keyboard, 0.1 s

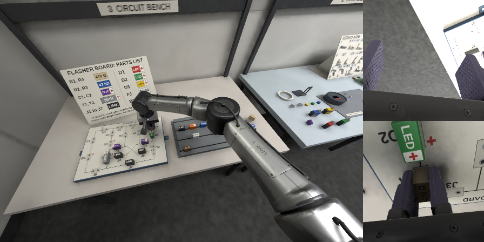R -165 532 386, 0 100 1, -98 0 -21, 17. L -564 290 66, 0 100 0, 43 0 90, 94. Base. Head -25 52. Camera 554, 0 79 62, 100 0 0

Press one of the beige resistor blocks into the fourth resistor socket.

R> f3 x17
